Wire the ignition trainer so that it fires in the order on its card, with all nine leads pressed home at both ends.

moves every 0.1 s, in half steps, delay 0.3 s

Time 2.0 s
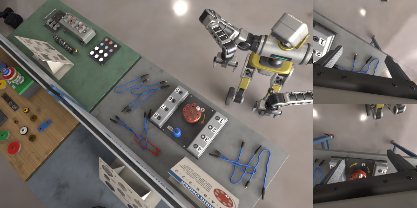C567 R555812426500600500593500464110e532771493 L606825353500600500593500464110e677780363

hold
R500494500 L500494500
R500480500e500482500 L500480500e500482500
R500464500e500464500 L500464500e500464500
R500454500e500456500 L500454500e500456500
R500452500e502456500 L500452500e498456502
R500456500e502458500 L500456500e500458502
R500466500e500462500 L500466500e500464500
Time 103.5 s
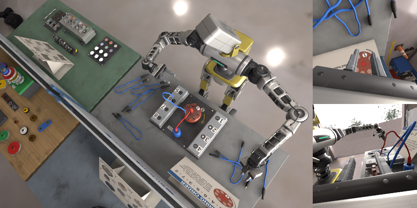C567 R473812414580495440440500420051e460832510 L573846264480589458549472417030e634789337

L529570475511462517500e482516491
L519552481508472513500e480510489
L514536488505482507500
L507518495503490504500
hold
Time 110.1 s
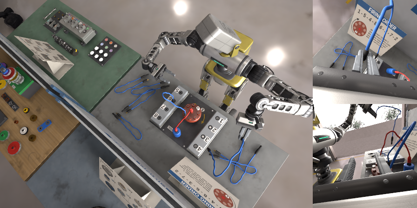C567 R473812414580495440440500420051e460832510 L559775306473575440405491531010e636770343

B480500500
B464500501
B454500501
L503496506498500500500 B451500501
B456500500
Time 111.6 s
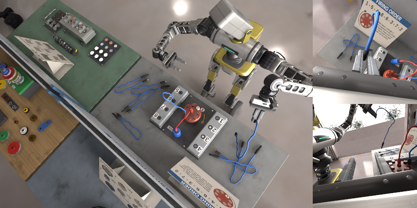C567 R491812435580495440440500420051e477832531 L578775328474575439405491530010e654770365

hold
hold
hold
hold
hold
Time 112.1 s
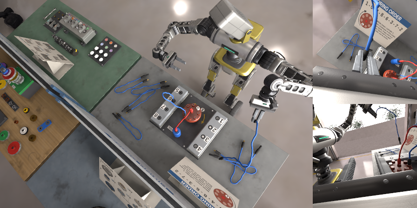C567 R491813435580495440440500420051e478832531 L578775328474575439405491530010e654770365

hold
hold
hold
hold
hold
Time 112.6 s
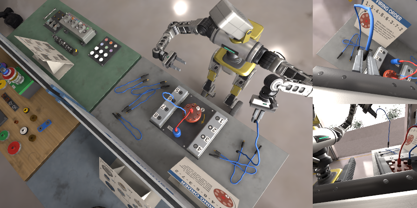C567 R491813435580495440440500420051e478832531 L578775328474575439405491530010e654770365

hold
hold
hold
hold
hold
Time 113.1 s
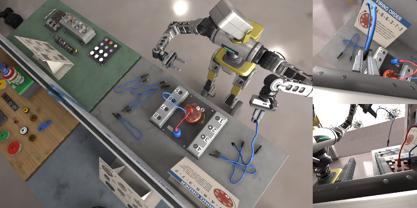C567 R491813435580495440440500420051e478832531 L578775328474575439405491530010e654770365

hold
hold
hold
hold
hold
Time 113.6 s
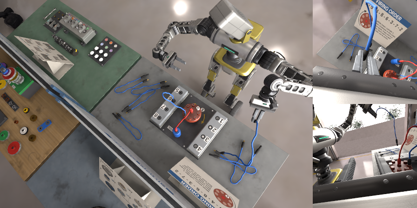C567 R491813435580495440440500420051e478832531 L578775328474575439405491530010e654770365

hold
hold
hold
hold
hold
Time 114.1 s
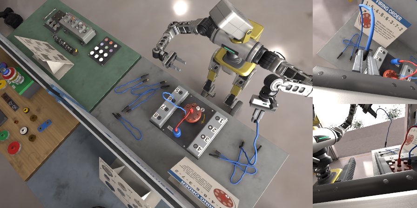C567 R491813435580495440440500420051e478832531 L578775328474575439405491530010e654770365

hold
hold
hold
hold
hold
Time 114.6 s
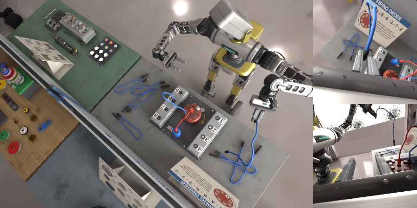C567 R491813435580495440440500420051e478832531 L578775328474575439405491530010e654770365

hold
hold
hold
hold
hold
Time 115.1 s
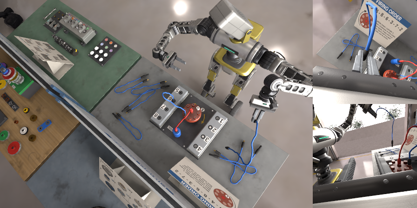C567 R491813435580495440440500420051e478832531 L578775328474575439405491530010e654770365

hold
hold
hold
hold
hold
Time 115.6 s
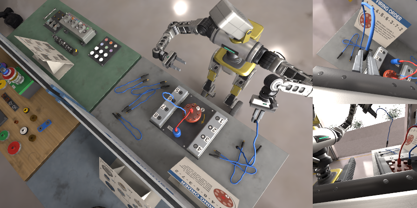C567 R491813435580495440440500420051e478832531 L578775328474575439405491530010e654770365

hold
hold
R500500500500500500534 L491496518496510501500
L481492537494522501500
L470486559492534499500
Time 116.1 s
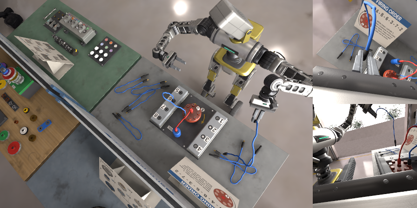C567 R491813435580495440440500420051e478832531 L578775328474575439405491530010e654770365

L463482576490544501500
L456480585488550504500
L453480590486552504500
L451480592487554506500e505494505
L447478591489554508500e503492504
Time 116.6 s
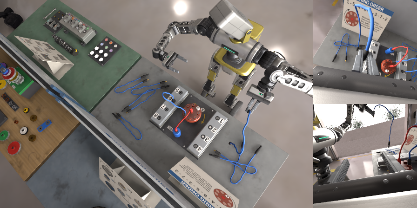C567 R491813435580495440440500420085e478832531 L570772342456570444418494557010e656771365

L445478589492554511500e494494499
L440478588492554511500e487490496
L434478585492554513500
L432476583493554517500
L434478575496550517500
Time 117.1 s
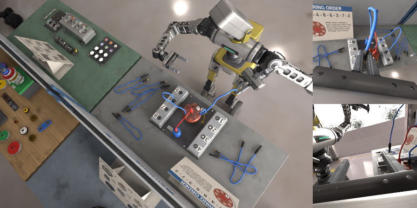C567 R491813435580495440440500420085e478832531 L556766367428561467457498590010e655769366

L441480566498544514500
L453484550500534512500e472490490
L468488531501522510500
L486494516501510506500
hold
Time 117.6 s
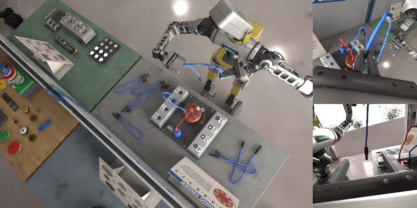C567 R491813435580495440440500420085e478832531 L539761388413549501501500600010e647766362

hold
hold
hold
hold
L498500498
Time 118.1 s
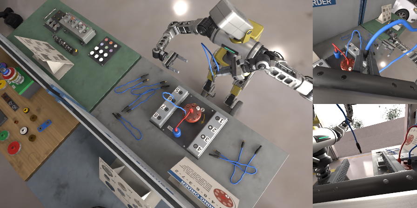C567 R491813435580495440440500420085e478832531 L536760391412546507508500600010e644765362

hold
hold
hold
hold
hold
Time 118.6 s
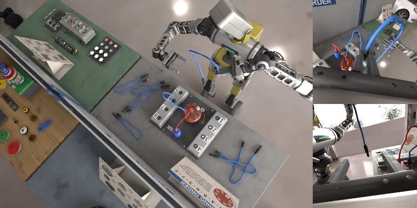C567 R491813435580495440440500420085e478832531 L536760391412547507508500600010e644765362

hold
hold
hold
hold
hold
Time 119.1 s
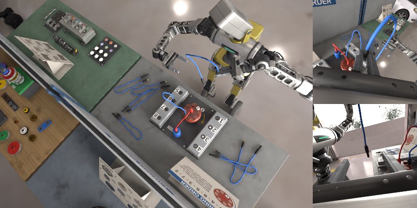C567 R491813435580495440440500420085e478832531 L536760391412547507508500600010e644765362

hold
hold
hold
hold
hold
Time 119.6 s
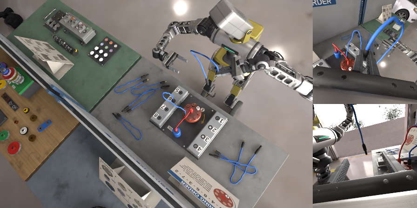C567 R491813435580495440440500420085e478832531 L536760391412547507508500600010e644765362

hold
hold
hold
hold
hold
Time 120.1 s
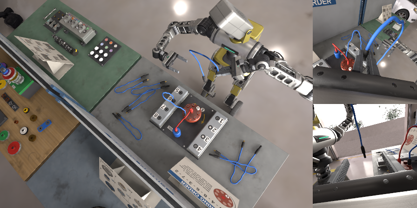C567 R491813435580495440440500420085e478832531 L536760391412547507508500600010e644765362

hold
hold
hold
hold
hold
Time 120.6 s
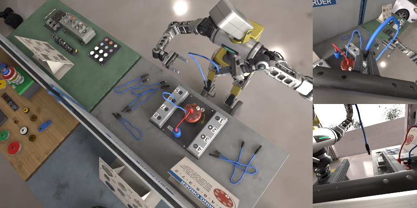C567 R491813435580495440440500420085e478832531 L536760391412547507508500600010e644765362

hold
hold
hold
hold
hold
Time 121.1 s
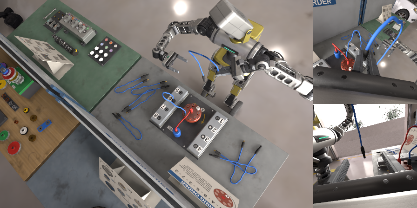C567 R491813435580495440440500420085e478832531 L536760391412547507508500600010e644765362

hold
hold
hold
hold
hold
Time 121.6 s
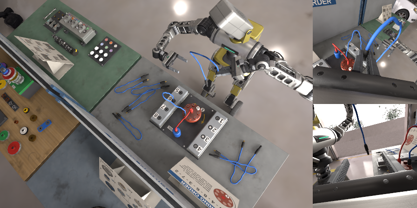C567 R491813435580495440440500420085e478832531 L536760391412547507508500600010e644765362

hold
hold
hold
hold
hold
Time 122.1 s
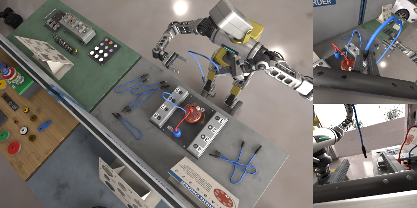C567 R491813435580495440440500420085e478832531 L536760391412547507508500600010e644765362

hold
hold
hold
hold
hold
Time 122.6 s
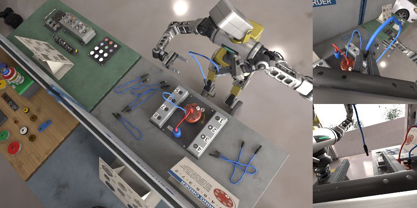C567 R491813435580495440440500420085e478832531 L536760391412547507508500600010e644765362

hold
hold
hold
hold
R515502492503502504466
